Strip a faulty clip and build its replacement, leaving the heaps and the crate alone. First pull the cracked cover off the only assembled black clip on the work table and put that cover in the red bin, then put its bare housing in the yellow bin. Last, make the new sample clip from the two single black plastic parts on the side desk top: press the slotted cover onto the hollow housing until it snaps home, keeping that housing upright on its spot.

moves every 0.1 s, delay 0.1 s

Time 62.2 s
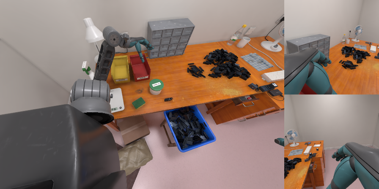C560 R591555249524577559597484481096t515488623i521606624m504606625r487607622e560558141 L510596378560577479452514414096t515512623i521394624m504394625r487393622e427634327 E579560

hold
R500501501
R498504503501499502500
R495511506502496505500
R491518510504494508500
R486524513506493512500e500512496
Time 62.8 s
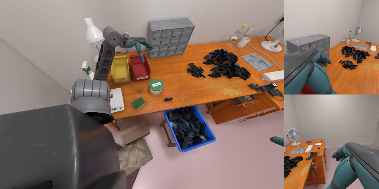C560 R590557250520577561598488484096t515488623i521606624m504606625r487607622e560560141 L510596378560577479452514414096t515512623i521394624m504394625r487393622e427634327 E579560

R481529516508491516500e500516496
R476532518510490519500e500522496
R470534521513489523500e499525495
R464534521514489527500e498529494
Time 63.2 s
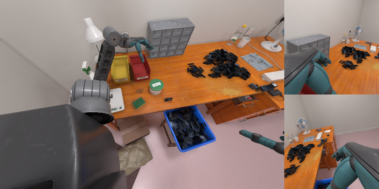C560 R579571259490569572599515499096t515488623i521606624m504606625r487607622e560570140 L510596378560577479452514414096t515512623i521394624m504394625r487393622e427634327 E579560

R459530519516489531500e496533493
R455525517519490535500e493536492
R454519515520493540500e491538491
R456511512521495543500e489538492
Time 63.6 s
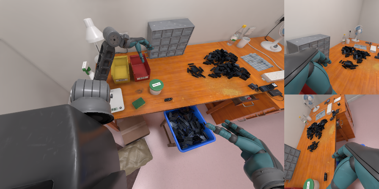C560 R562582267457540581584552519096t515488623i521606624m504606625r487607622e559581138 L510597378560577479452514414096t515512623i521394624m504394625r487393622e427634326 E579560

R462504508521497546500e486539490
R471497503521500549500e482540489
R482494500521504552500e479538489
R494495496519507554500e476538488
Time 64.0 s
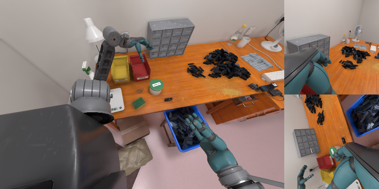C560 R545580271450470581527584547096t515488623i521606624m504606625r487607622e551601133 L510596378560577479452514414096t515512623i521394624m504394625r487393622e427634327 E579560

R506499492517509555500e474535488
R517507489516512556500e472533488
R525518486513514556500
R529531484510516556500
